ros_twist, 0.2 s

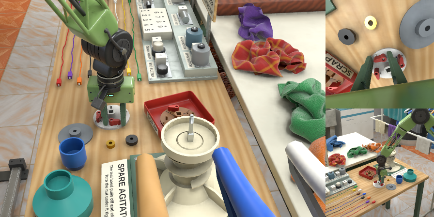R 827 161 10, 0 0 -100, -78 62 0, 36. Camera 480 -495 665, 47 61 -64, 79 -61 1

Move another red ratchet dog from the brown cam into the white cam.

twist: {linear: {x: 0.000, y: 0.000, z: 0.000}, angular: {x: 0.00, y: 0.00, z: 0.00}}
gripper: {position: 0.045}
